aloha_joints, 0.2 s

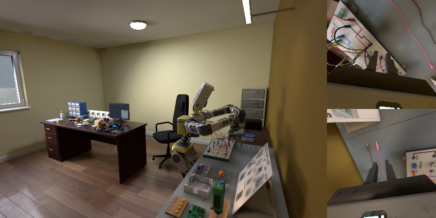R joints 108 51 -93 112 90 -91 -28, 450 -211 170, 26 -5 -97, -97 2 -26, 22. L joints 108 20 -94 90 112 -98 -76, 413 57 168, -13 7 -99, 55 -83 -13, 22. Torso joints 322. Base. Camera 503 -1554 671, -46 87 -17, 89 46 -2
[1.879, 0.351, -1.647, 1.578, 1.959, -1.711, -1.326, 0.20, 1.878, 0.896, -1.615, 1.958, 1.571, -1.594, -0.492, 0.20, 0.322, 0.000, 0.000, 0.000]

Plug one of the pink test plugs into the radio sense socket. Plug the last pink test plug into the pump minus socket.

[1.938, 0.385, -1.716, 1.652, 1.817, -1.703, -1.160, 0.20, 1.855, 0.737, -1.677, 1.804, 1.537, -1.683, -0.510, 0.20, 0.321, 0.000, 0.000, 0.000]
